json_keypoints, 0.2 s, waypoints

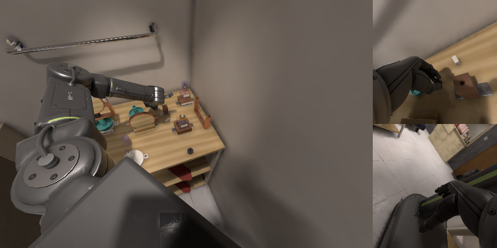R -6 -240 553, -3 13 -99, -93 35 7, 81, tips 13 -10 103, 18 89 104, 3 90 105, -11 90 102, -24 88 86. L 467 520 807, 7 6 -100, -24 -97 -7, 8, tips 12 -28 105, 20 -49 106, 5 -49 105, -8 -35 49, -18 -35 44. Base. Head 35 51. Camera 113 44 1362, 51 36 -78, 57 -82 0
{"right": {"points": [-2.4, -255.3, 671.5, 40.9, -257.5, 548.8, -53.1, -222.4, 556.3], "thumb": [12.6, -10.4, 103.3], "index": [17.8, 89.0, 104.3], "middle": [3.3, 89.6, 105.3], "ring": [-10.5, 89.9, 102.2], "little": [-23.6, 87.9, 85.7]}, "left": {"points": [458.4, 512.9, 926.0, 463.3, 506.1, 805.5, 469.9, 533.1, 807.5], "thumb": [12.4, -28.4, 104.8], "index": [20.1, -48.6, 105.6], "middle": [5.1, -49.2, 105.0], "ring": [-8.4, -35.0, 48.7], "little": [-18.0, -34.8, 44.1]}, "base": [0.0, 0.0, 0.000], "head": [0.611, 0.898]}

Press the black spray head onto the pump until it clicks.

{"left": {"points": [446.1, 499.6, 956.8, 462.5, 506.0, 837.7, 469.8, 524.3, 841.3], "thumb": [13.4, -36.0, 102.6], "index": [19.0, -43.4, 103.9], "middle": [5.0, -45.6, 103.3], "ring": [-8.4, -35.1, 48.4], "little": [-17.1, -34.0, 44.6]}, "head": [0.609, 0.898]}
